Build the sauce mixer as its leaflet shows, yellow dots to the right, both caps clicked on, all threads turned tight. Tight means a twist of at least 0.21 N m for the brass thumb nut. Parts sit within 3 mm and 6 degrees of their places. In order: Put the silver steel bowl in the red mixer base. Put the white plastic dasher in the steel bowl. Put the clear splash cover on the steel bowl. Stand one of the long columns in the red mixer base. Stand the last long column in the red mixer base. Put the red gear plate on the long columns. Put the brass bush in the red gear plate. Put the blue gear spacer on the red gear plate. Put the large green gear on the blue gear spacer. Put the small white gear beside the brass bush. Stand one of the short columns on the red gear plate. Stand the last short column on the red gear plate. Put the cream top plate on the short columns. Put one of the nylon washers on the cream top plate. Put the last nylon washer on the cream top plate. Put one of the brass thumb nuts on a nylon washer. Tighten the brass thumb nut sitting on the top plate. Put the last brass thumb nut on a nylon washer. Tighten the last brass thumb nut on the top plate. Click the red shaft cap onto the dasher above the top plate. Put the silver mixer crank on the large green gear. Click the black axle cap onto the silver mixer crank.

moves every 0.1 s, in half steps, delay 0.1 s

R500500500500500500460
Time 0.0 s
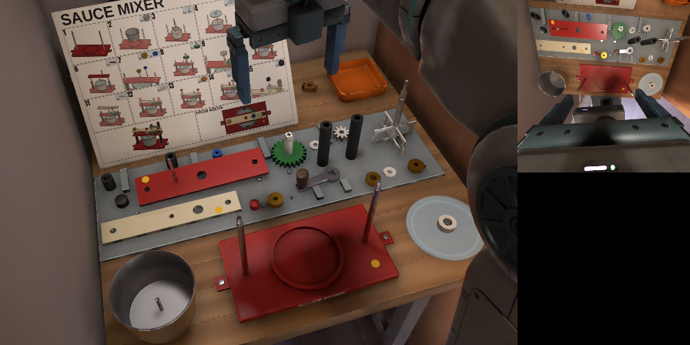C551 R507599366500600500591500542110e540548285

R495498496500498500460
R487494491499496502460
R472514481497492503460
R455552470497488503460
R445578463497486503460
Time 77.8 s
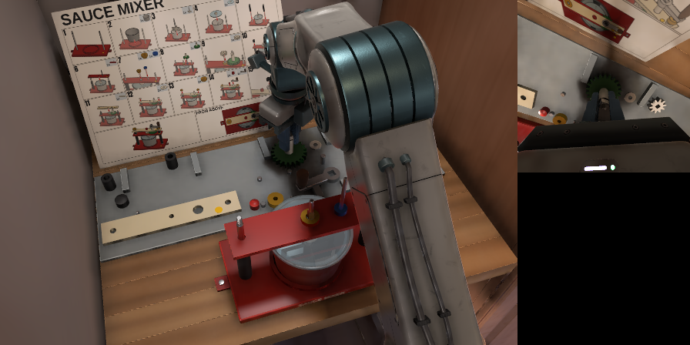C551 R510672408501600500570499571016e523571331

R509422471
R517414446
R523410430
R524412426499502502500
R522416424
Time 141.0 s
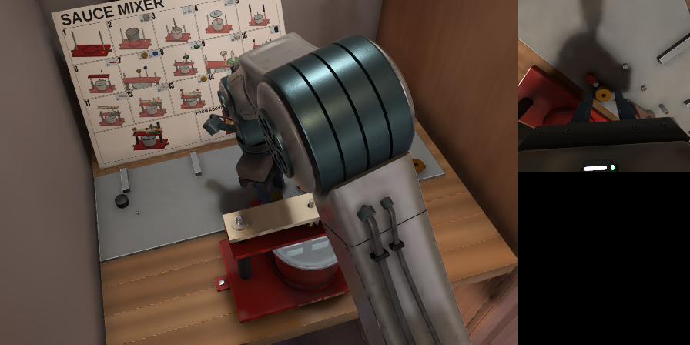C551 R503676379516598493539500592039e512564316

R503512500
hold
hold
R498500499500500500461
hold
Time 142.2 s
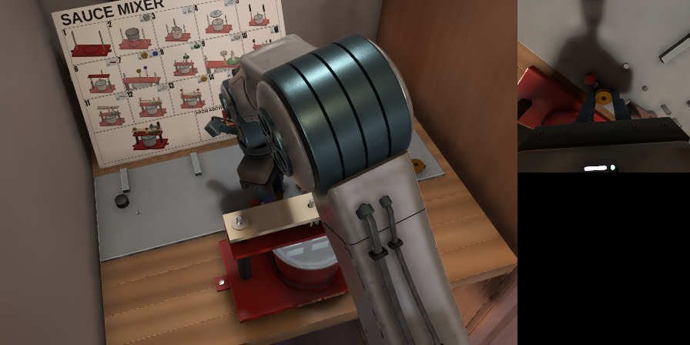C551 R503674379516599493539500592029e512564316

R494408482500498500500
R489404467500496500500
R485410453500494500500
R480418443498494499500
R478422437498492499500
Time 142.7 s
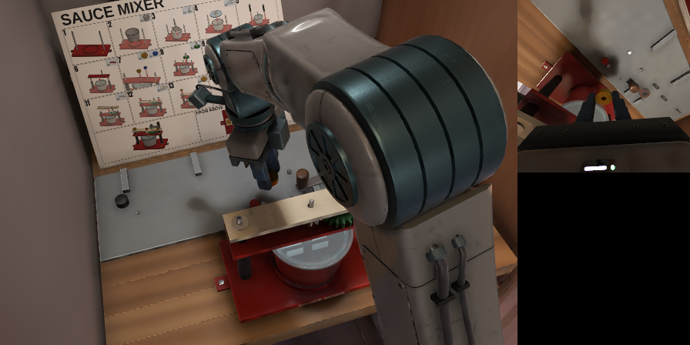C551 R499648369516599494535499594029e522554299

R475428431500492500500
R474434425500492500500
R472440421497490500500
R473450424497490500500
R478466437498492499500
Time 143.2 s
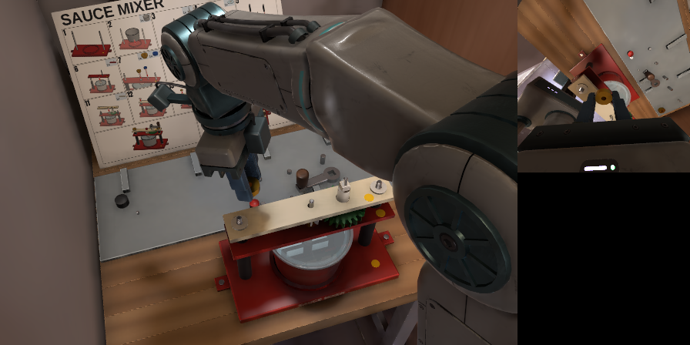C551 R492631349516599496527500596029e533549284

R484484454
R491496477500498500500
hold
hold
hold
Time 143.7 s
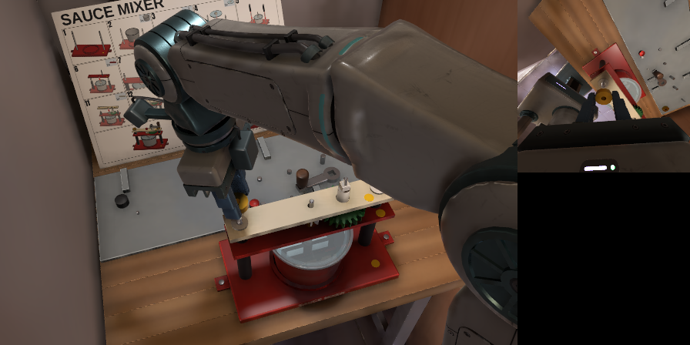C551 R490629343517599496525500597029e535548281

hold
R500516500
R500532500
R500532500
R500522500
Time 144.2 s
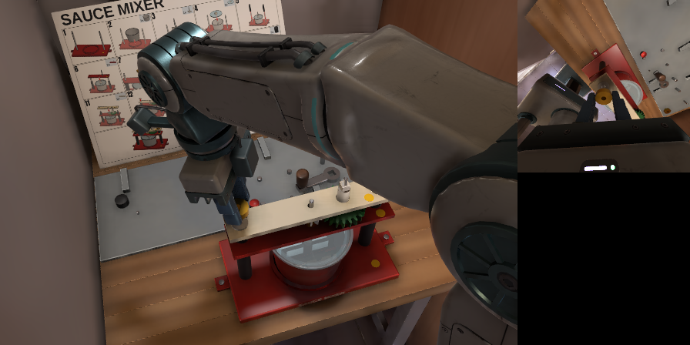C551 R490634343517598496525500597029e534548282

R501516498
R500514500
R500508500
hold
hold
R500502500500500500510
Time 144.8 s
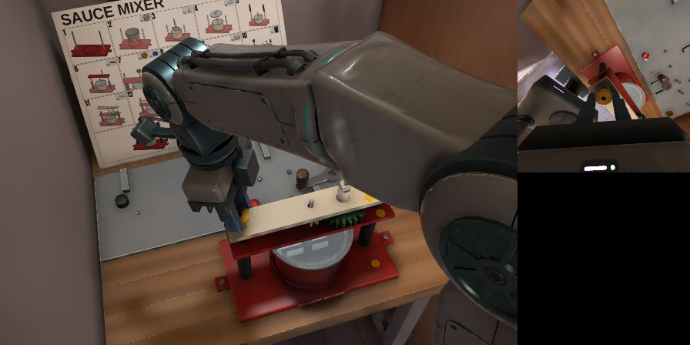C551 R490637343517599496525500597029e533548283

R500502500500500500509
hold
hold
R500500500500500506500
R500500500503500515500
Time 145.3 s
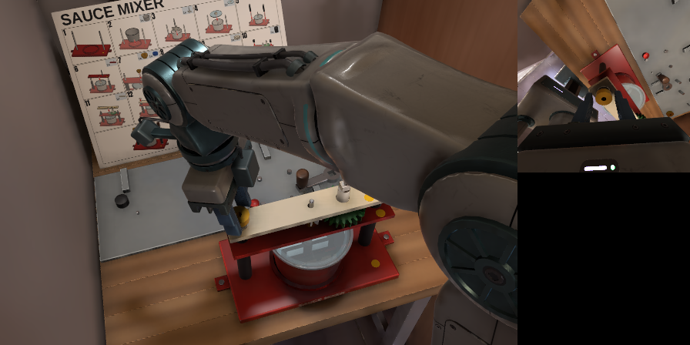C551 R489638343515599496525500597038e534548282

R500500500506500521500
R500500500506500521500
R499500502503480515500
R499500502501442508500
R500500500500416503500
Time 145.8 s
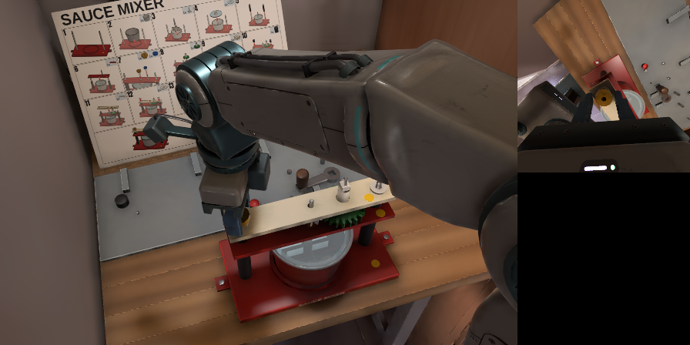C551 R489638343501600500513500599038e539547279

R501500498500408500500
R500500500500406500500
R500500500500406500500
R500500500500408500500
R500500500500408500500
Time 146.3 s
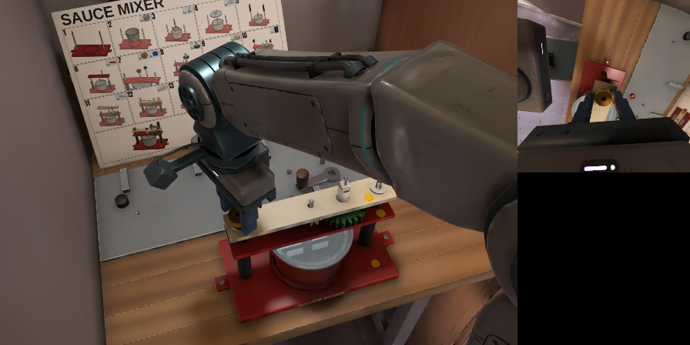C551 R489638343500600500427500569038e540547278

R500500500500408500500
R500500500500406500500
R502500501500406500500
R502500501500408500500
R500500500500428500500
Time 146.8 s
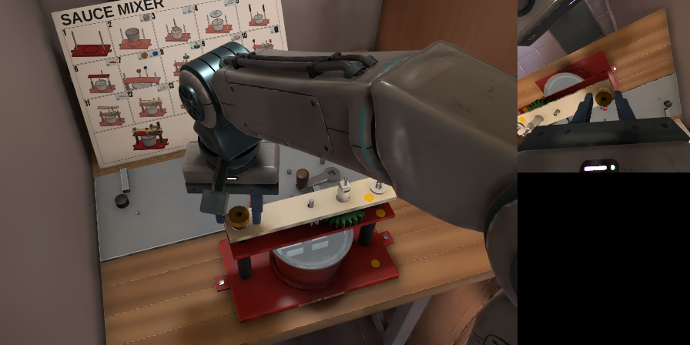C551 R489638343500600500400500497038e540547278

R500500500500464500500
hold
hold
R500500500500502500462
hold
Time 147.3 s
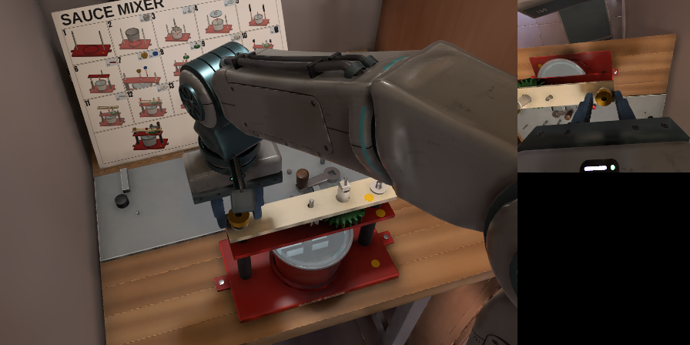C551 R489638343500600500404500473038e540547278

hold
hold
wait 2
R500500500500544500500
R500500500500588500500
R500500500500604500500
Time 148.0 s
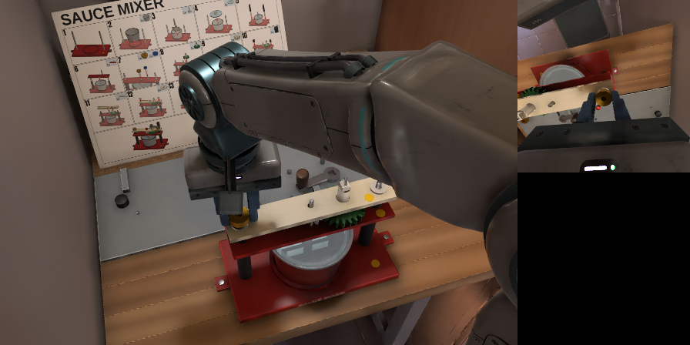C551 R489638343500600500400500505028e540547278

R500500500500604500500
R500500500500604500500
R500500500500606500500
R500500500500606500500
R500500500500606500500
